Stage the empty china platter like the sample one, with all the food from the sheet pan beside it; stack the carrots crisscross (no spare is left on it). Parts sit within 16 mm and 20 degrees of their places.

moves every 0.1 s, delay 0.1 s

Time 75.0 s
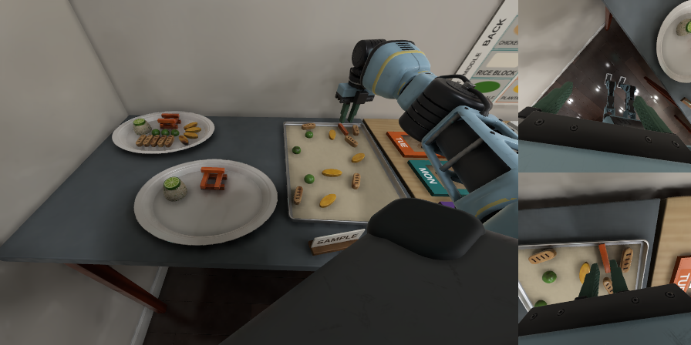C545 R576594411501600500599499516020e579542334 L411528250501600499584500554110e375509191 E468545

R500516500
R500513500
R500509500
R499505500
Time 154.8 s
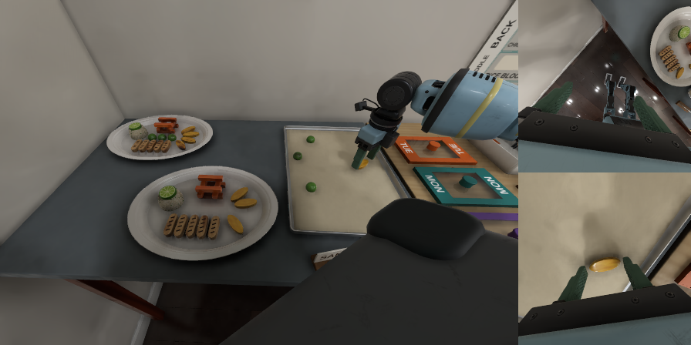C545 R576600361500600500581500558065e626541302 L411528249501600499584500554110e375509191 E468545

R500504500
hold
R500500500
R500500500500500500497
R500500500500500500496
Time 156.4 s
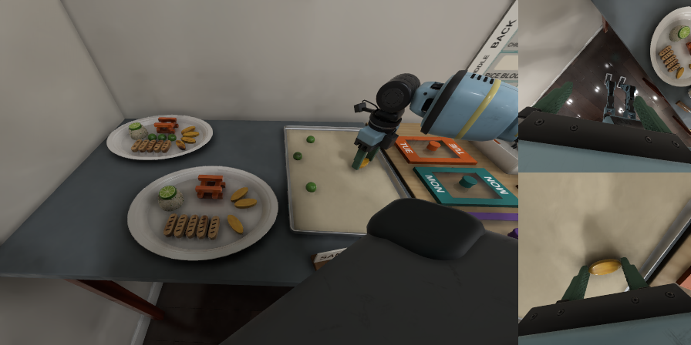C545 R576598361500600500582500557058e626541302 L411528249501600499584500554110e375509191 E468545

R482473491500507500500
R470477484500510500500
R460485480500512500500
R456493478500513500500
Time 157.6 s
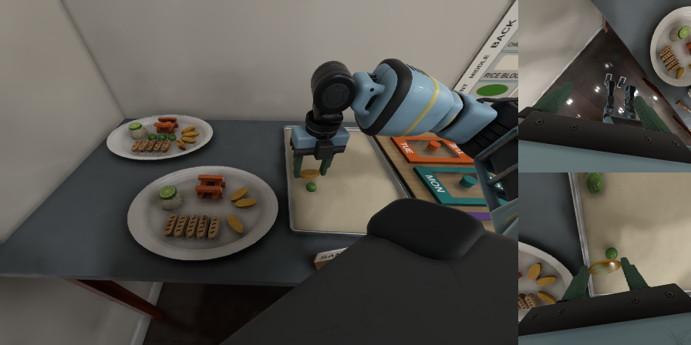C545 R527588336500600500599500511058e604546322 L411527249501600499584500554110e375509191 E468545

R455500478500513501500
R455501477500513501500e456503517
R455501477500513500500e453502515
R455504478500513500500e451504512
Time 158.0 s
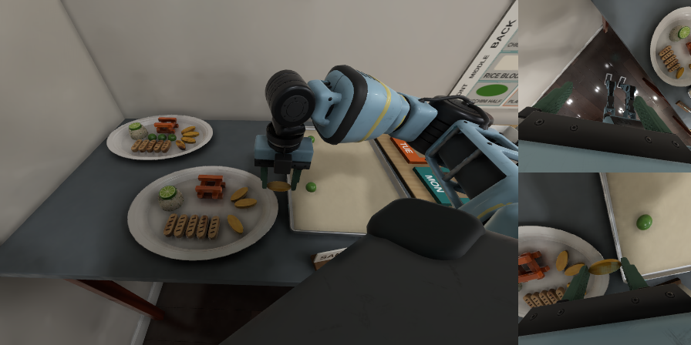C545 R507588326500600500600500491058e585549331 L411528249501600499584500554110e375510191 E468545

R457509478500512500500e454507509
R465514482500511501500
R475516487500509501500
R487511493
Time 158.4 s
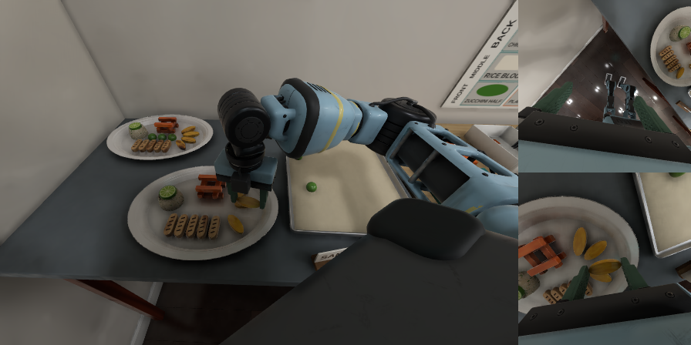C545 R491593317500600500597500474058e566551335 L411528249501600499584500554110e376509191 E468545

R496504498500502500500
hold
hold
R499506500500499501500
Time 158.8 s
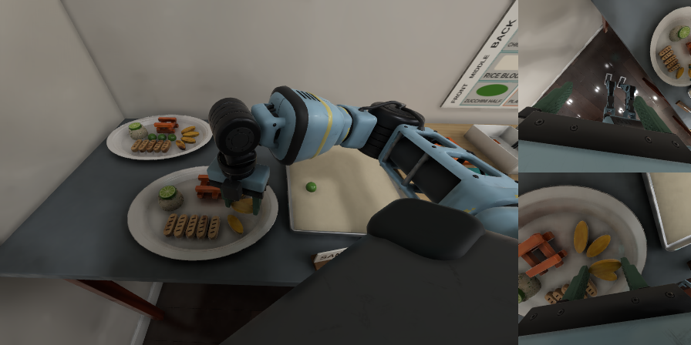C545 R488595316500600500596500471058e562553335 L411527249501600499584500554110e375509191 E468545

R499513500499498501500
R500514500
R500512501
R499509500
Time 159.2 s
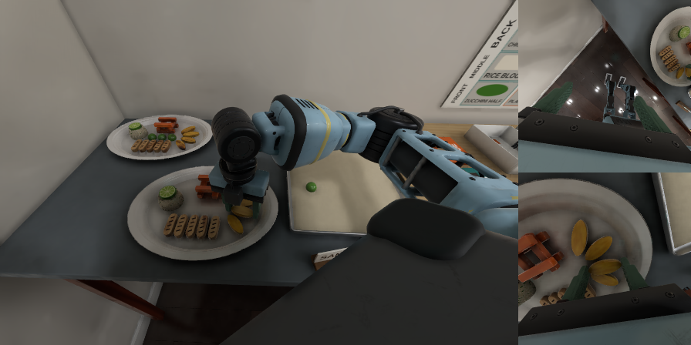C545 R488599316500600499596500473058e562556335 L411527249501600499584500554110e375509191 E468545

R500506500
R500504500
R500502500501500500508
hold
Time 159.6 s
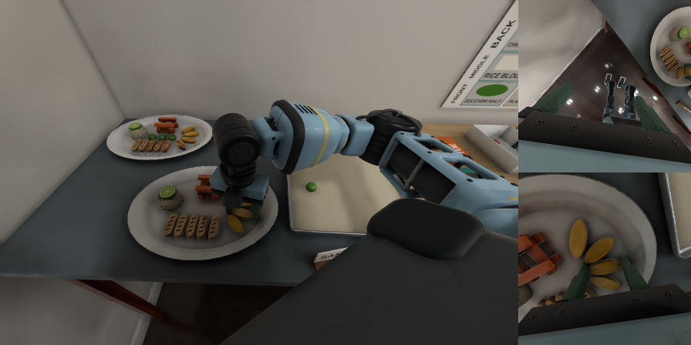C545 R488602316500600500596500473064e563557334 L411527249501600499584500554110e375509191 E468545

R500501500500500500500
hold
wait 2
R500491500
R502481501500500500472
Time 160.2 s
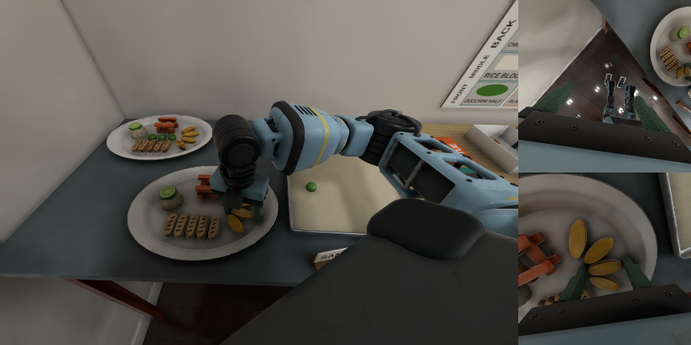C545 R488602316500600500596500472066e563556334 L411527249501600499584500554110e375509191 E468545

R510474504500498500500
R520474509500497499500
R530480514500496499500e529486498
R536488517500495500500e539489495
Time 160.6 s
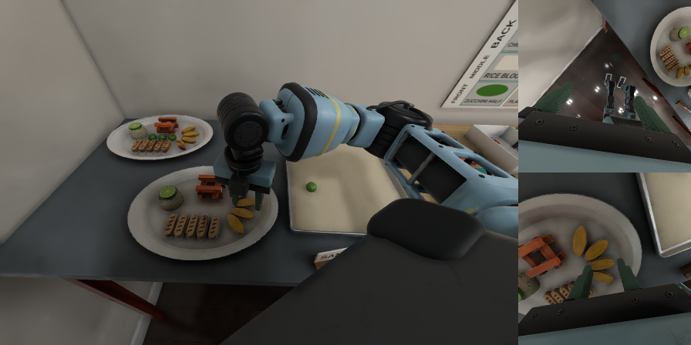C545 R493592318500600500597500475038e566552335 L411527249501600499584500554110e375509191 E468545

R539494518500494500500e543493492
R539498518500494500500e542496489
R539499518500494500500e542495486
R540501518500495499500
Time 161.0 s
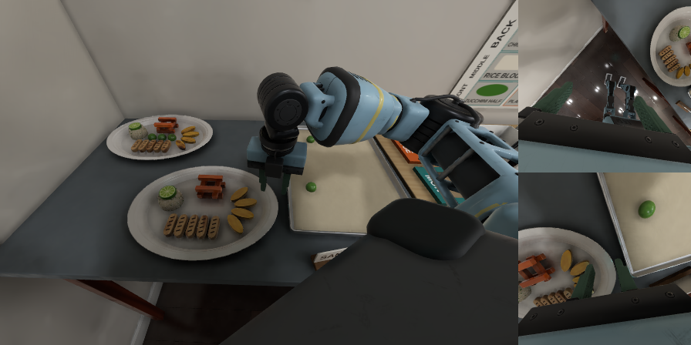C545 R509589326500600500599500483038e584549332 L411528249501600499584500554110e375509191 E468545

R540502518500495499500
R539502518500494500500
R535504516500495500500
R529506514500496500500
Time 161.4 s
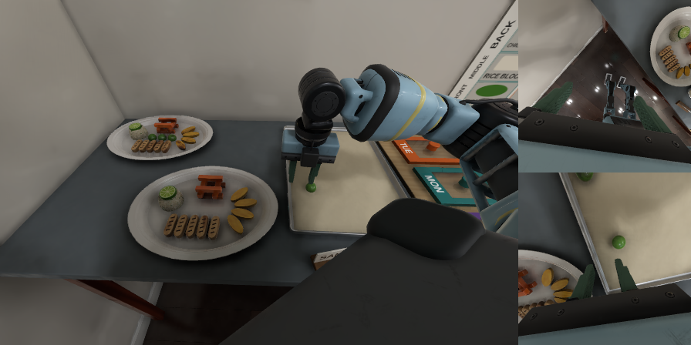C545 R526590334500600500600500492038e602547324 L411528250501600499584500554110e375510191 E468545

R517505509
hold
R500500500
hold
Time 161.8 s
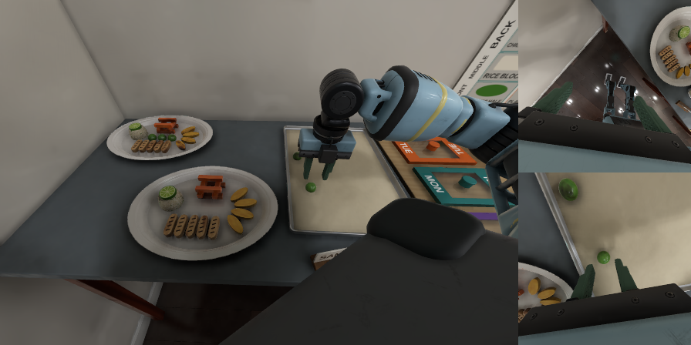C545 R534591338499600500600501495038e608546319 L411528249501600499584500554110e375509191 E468545

R500502500
R499511500501500499500
R497520500
R498522500
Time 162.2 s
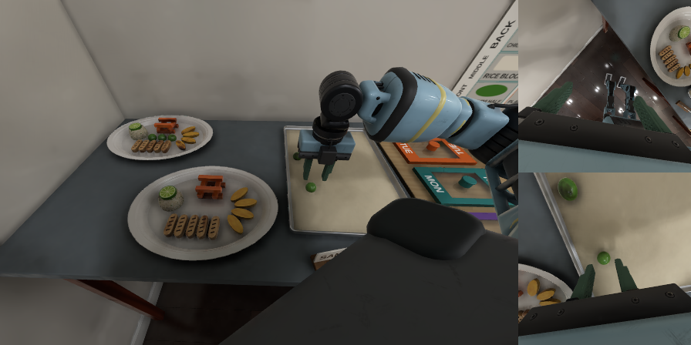C545 R534593338500600500600500495038e608547320 L411528250501600499584500554110e375509191 E468545

R500518501
R501513501
R500508500
R500504500
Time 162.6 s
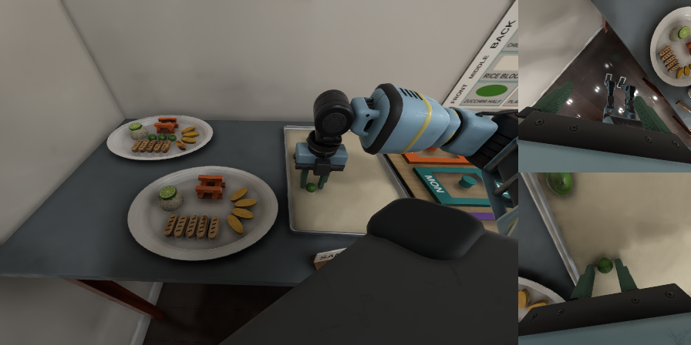C545 R533601338500600501600500495038e608549319 L411528250501600499584500554110e375509191 E468545

R500501500
R500500500
R500500500500500500497
hold
